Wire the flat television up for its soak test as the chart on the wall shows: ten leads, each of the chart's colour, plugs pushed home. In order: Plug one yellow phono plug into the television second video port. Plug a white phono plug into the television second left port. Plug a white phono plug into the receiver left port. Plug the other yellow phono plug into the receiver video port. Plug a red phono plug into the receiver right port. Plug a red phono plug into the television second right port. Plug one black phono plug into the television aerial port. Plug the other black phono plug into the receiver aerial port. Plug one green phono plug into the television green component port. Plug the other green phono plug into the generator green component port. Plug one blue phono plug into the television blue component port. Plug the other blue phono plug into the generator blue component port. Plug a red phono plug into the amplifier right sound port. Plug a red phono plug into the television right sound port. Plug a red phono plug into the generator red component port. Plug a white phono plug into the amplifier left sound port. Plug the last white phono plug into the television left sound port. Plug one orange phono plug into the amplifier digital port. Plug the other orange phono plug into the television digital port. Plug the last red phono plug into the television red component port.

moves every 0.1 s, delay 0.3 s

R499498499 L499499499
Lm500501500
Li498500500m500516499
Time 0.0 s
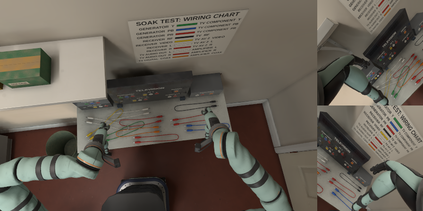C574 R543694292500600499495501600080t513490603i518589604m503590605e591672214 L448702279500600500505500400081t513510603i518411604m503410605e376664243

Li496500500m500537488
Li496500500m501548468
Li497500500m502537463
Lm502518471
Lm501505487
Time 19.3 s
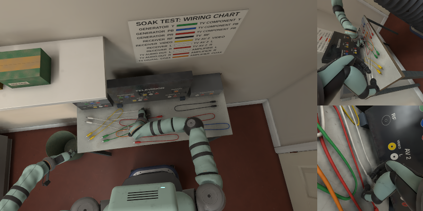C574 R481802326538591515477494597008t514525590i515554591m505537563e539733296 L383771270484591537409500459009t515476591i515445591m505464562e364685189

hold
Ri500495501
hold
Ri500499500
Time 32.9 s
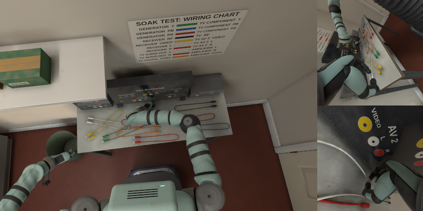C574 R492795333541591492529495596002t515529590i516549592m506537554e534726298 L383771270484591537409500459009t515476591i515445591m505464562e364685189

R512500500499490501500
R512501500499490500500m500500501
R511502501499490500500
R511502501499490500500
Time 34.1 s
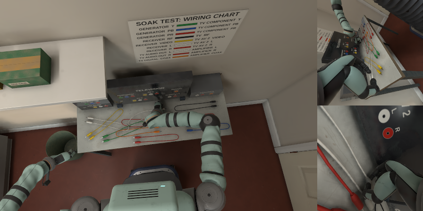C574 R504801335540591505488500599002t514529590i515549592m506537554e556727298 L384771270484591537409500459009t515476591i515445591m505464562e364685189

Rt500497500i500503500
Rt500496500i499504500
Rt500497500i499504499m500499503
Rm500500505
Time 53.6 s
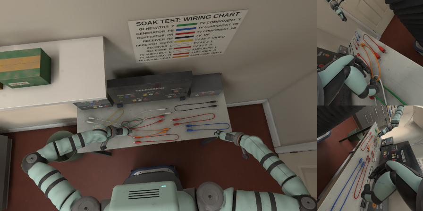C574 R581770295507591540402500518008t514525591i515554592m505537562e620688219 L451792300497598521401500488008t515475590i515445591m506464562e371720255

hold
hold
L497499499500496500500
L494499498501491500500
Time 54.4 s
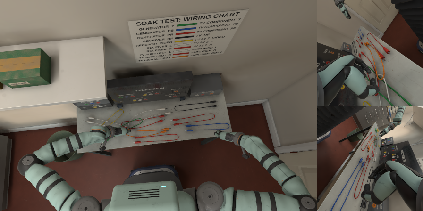C574 R581771295507591540402500518008t514525591i515554592m505537562e620688219 L449788300495598521402499479008t515475590i515446591m506464562e370717254

L487499498502482501500
L486500498502482501500
L485500499502482502500
L485500499502482502500
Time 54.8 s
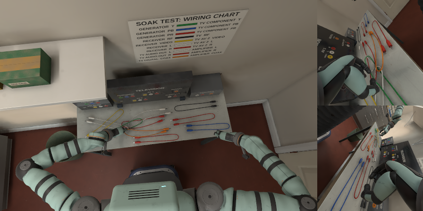C574 R581770295507591540402500518008t514525591i515554592m505537562e620688219 L443788300487597520411497454008t515475590i515446591m506464562e367720249

L485500499502481502500
L485500500501482502500
L485500500501482502500
L484500499502482502500
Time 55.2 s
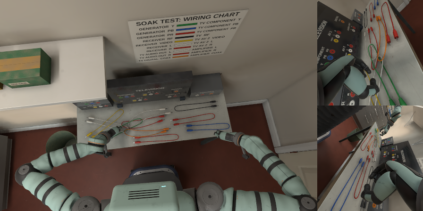C574 R581770295507591540402500518008t514525591i515554592m505537562e620688219 L435788299478596518430497428008t515475590i515446591m506464562e365724244

L485499499502482502500e500503500
L485500498502482502500
L485500497502482503500
L485500497501482503500
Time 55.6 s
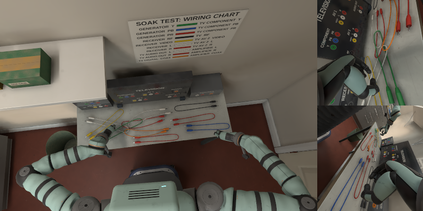C574 R581770295507591540402500518008t514525591i515554592m505537562e620688219 L429789300472595513450497414008t515475590i515446591m506464562e364726243

L485500496501482502500
L485500495502482502500
L486500495502482502500
L486499494501482502500
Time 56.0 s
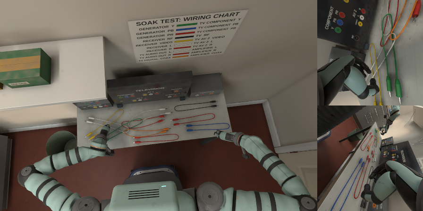C574 R581770295507591540402500518008t514525591i515554592m505537562e620688219 L422789299466594506476498403008t515475590i515446591m506464562e365728243

L486499494501482502500
L486500495502482502500
L486500496502482503500e504505506
L486500496501482503500
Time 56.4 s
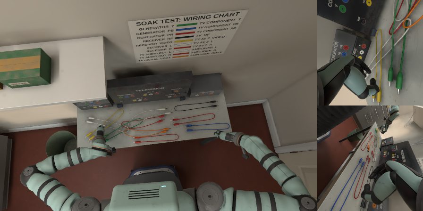C574 R581770295507591540402500518008t514525591i515554592m505537562e620688219 L416789296464593499504500400008t515475590i515446591m506464562e366731243

L486500497501482502500
L487500497501482502500
L487499497502482502500
L488499497502484502500
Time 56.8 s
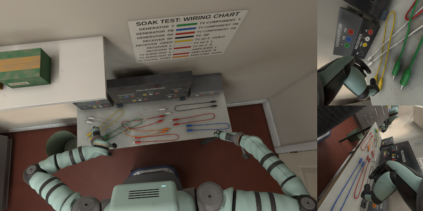C574 R581771295507591540402500518008t514525591i515554592m505537562e620688219 L410790295462592490531503405008t515475590i515446591m506464562e367733244

L491499498501487502500
L493499498501491501500
L496499499500495501500
hold
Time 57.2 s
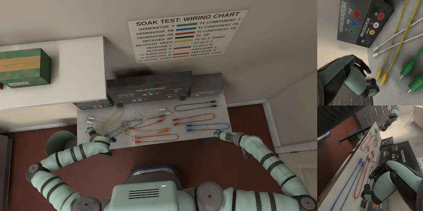C574 R581770295507591540402500518008t514525591i515554592m505537562e620688219 L404790293463592483554506416008t515475590i515446591m506464562e368735246

L500499499500500500500
hold
hold
L499508498
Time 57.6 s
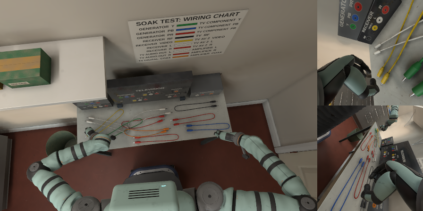C574 R581770295507591540402500518008t514525591i515554592m505537562e620688219 L403790293464591481559507420008t515475590i515446591m506464562e369735247

L499518498500501500500
L500521498
L501518496
L503510493
L506503491
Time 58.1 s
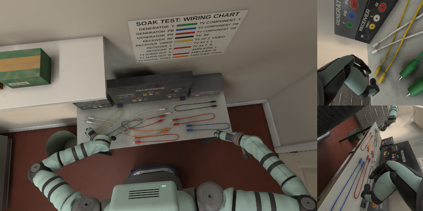C574 R581770295507591540402500518008t514525591i515554592m505537562e620688219 L403795293464591481559507420008t515475590i515446591m506464562e369738246

L505504492
L503507495
hold
hold
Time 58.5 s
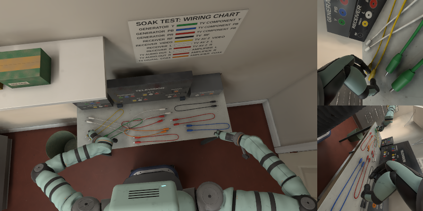C574 R581770295507591540402500518008t514525591i515554592m505537562e620688219 L404800291463591481559507419008t515475590i515446591m506464562e371741245

L499501499t501498501i500503500
Lt501496501i500505500
hold
Li501505500
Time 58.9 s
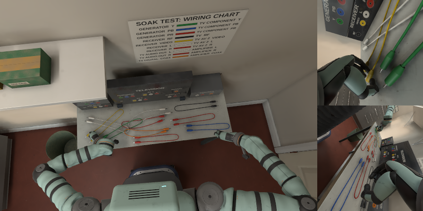C574 R581770295507591540402500518008t514525591i515554592m505537562e620688219 L405802290463591481559507419007t514475589i515446591m506464562e371743245

L499501499i501505500
Lt501502500i500501500
Lt501499499i500503498m500500499
Lt501495497i501506496m500500497
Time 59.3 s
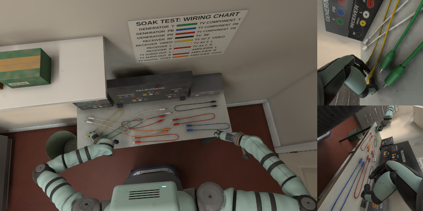C574 R582771295507591540402500518008t514525591i515554592m505537562e620688219 L405802290463591481559507419003t514472590i515449591m506464562e371743245

L500499499i501507497
L500492499t501493498m500500497
L499484499t502494498m500500497
L499481499t501497499i500503499
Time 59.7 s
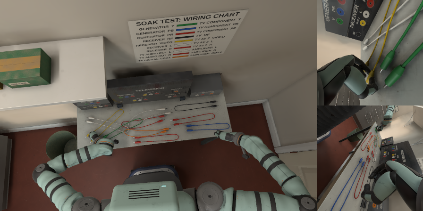C574 R581771295507591540402500518008t514525591i515554592m505537562e620688219 L405802290464591481559507419002t514472589i515451590m506464561e371743245

L500482499i500502499m500500497
L500489499
Lm500500498
Li500503499m500499498
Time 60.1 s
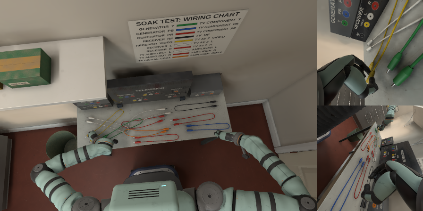C574 R581770295507591540402500518008t514525591i515554592m505537562e620688219 L405797290464591481559507419001t515472590i515452591m506464557e370740245

hold
L500498499500501500500
L502497501500505500500
L504495502500508500500
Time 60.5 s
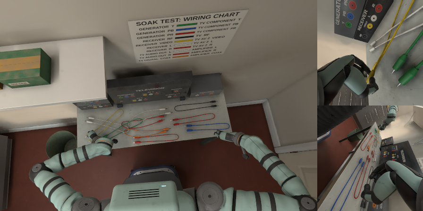C574 R581770295507591540402500518008t514525591i515554592m505537562e620688219 L405794290464591481559507419002t515472590i515451591m506463555e370739246

L507494503500512500500
L509493505499515500500
L511493506499517500500
L513493507500518500500
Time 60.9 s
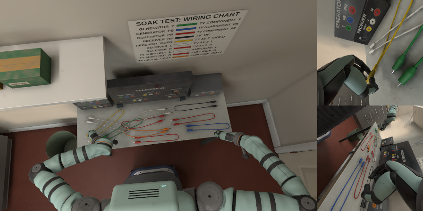C574 R581770295507591540402500518008t514525591i515554592m505537562e620688219 L406794291462591484553507416002t515472590i515451591m506463554e369739245

L514494508500518499500
L515494509499518499500t500496499i501504498
L516495509499518500500t500495499i501505498e501491506
L518496510500518500500t500494498i501506497m500500499
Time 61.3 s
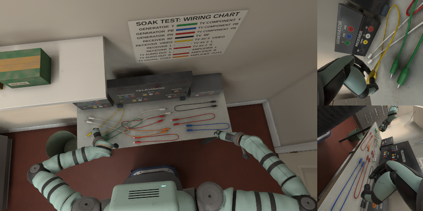C574 R581770295507591540402500518008t514525591i515554592m505537562e620688219 L411791294459591493530506405002t515472590i515451591m506463554e369737245

L520497512500518499500i501506497
L521497513499518499500t501493497i501507497
L522497513499518499500t501492496i501508496
L523498513499518499500
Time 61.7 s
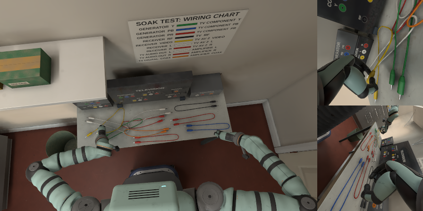C574 R581770295507591540402500518008t514525591i515554592m505537562e620688219 L418789299458591503503505400002t514471590i515452591m506463554e369734247

L523498514499518499500t502491496i502508496
L523498514500518499500
L523497513500518499500
L522496513499517500500e507492513
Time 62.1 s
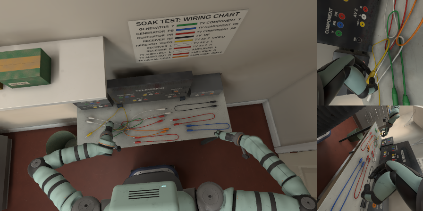C574 R581770295507591540402500518008t514525591i515554592m505537562e620688219 L429789305461591513475503403002t514471590i515452591m506463553e371733251

L522495513499518500500e508491513
L523495513499518499500e508493512
L522495513499518499500e508493512
L521495513500518499500e508492512
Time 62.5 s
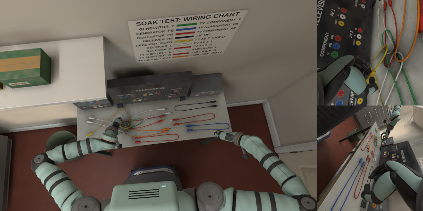C574 R581770295508591540402500518008t514525591i515554592m505537562e620688219 L439788312465591522450501414001t514471590i517452592m506463553e375731257

L520495512499518499500e509492512
L519495512499518499500e510491512
L519495511499518499500
L517495510499518499500
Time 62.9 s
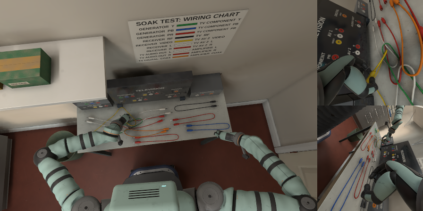C574 R581771295507591540402500518008t514525591i515554592m505537562e620688219 L450787319473591530427501431001t514471590i517452592m506463553e378727262

L515496509499518499500
L514496507499518500500
L511496507500517500500
L509497507500516499500
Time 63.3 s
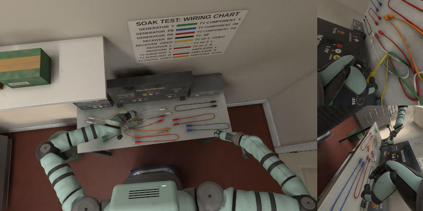C574 R581771295507591540402500518008t514525591i515554592m505537562e620688219 L459785324482592534411500454001t514471590i517452592m506463553e383722267

L508499508499515499500t501494497i499506497
L506501511499512500500t501497498i499504498
L502503514500507500500
L498503515t502495498
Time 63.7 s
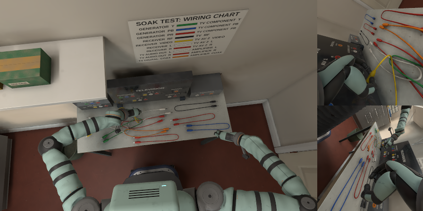C574 R581771295507591540402500518008t514525591i515554592m505537562e620688219 L465784328492593537402500479001t514471590i517452592m506463553e387716272

L498502509t501494498i501505498
Lt501493497i501506497
Lt501494498i501505498
Lt501496498i501504498
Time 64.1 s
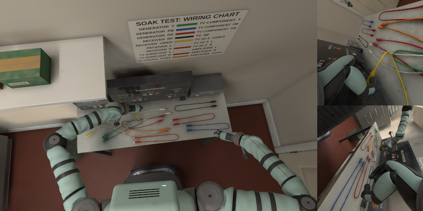C574 R582771295507591540402500518008t514525591i515554592m505537562e620688219 L466786335496593537400500490002t515472590i515452592m506463553e392717275

L499498499
L499497500m500500501
L498497501t500496498
L498497503
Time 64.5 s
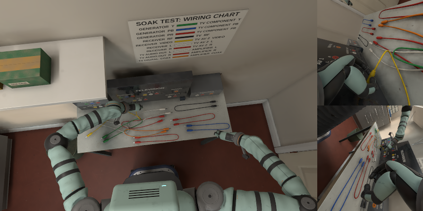C574 R581770295507591540402500518008t514525591i515554592m505537562e620688219 L466786335496593537400500490002t515472590i515452592m506463553e393717275

L498498504
L499498504
L499498503
hold
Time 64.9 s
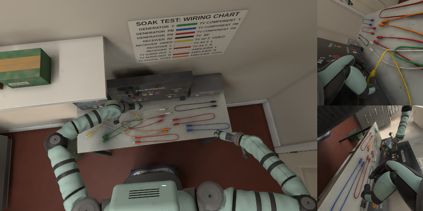C574 R581771295507591540402500518008t514525591i515554592m505537562e620688219 L466786337496593537400500490002t515472590i516452592m506463554e393717275

L499499500
L499499500t500495498
hold
Lt501493497i501506497
